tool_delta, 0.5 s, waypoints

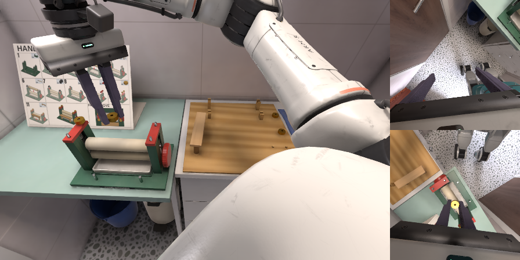R -190 240 318, 1 100 -1, -71 0 -71, 24. L -388 158 -116, 0 100 0, 67 0 74, 128. Base. Head -48 42. Camera 1335, 0 67 74, 100 0 0

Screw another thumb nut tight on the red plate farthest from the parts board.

R429574476501498460488 L500500500500500500500 B500500500
